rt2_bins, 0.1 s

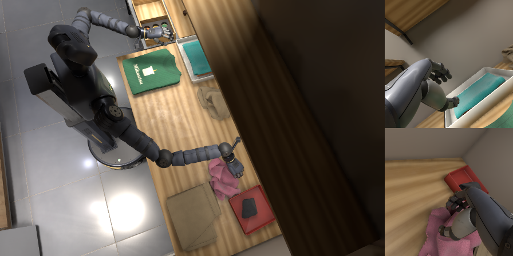R 561 -690 836, 1 -3 -100, 35 -94 3, 48, tips 15 15 124, 21 79 125, 4 79 125, -13 79 122, -27 81 109. L 561 173 952, 63 -32 -71, -64 31 -71, 45, tips 15 -17 125, 21 -77 125, 4 -77 125, -13 -78 122, -28 -80 109. Base. Camera 172 -705 2136, 21 25 -95, 88 -47 7

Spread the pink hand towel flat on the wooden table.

0 130 127 126 130 129 132 105 128 126 128 128 130 128 128 131 128 128 131 128 128 130 128 128 128 128 128 128 128 134 128 128 128 128 128 128 128 128 128 128 128 128 128 128 128 128 128 128
